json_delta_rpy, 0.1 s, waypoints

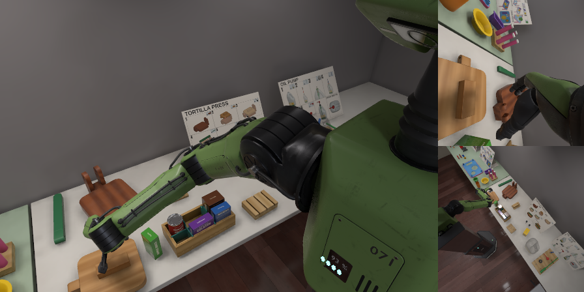R 292 -613 927, -46 -34 -82, 55 -84 4, 87, tips 15 -4 125, 24 97 126, 6 97 125, -10 40 66. Base. Camera 364 55 1668, -49 -64 -59, -78 63 -3

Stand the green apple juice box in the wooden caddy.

{"arm": {"position": {"x": -4.1, "y": 0.8, "z": -3.2}, "rotation": {"roll": 0.0, "pitch": 0.2, "yaw": 0.2}, "grip": 0.86, "thumb": {"thumb_x": 0.0, "thumb_y": 3.0, "thumb_z": 0.0}, "index": {"index_x": 0.0, "index_y": -3.0, "index_z": 0.0}, "middle": {"middle_x": 0.0, "middle_y": -3.0, "middle_z": 0.0}, "ring": {"ring_x": 0.0, "ring_y": -0.2, "ring_z": -0.4}}}
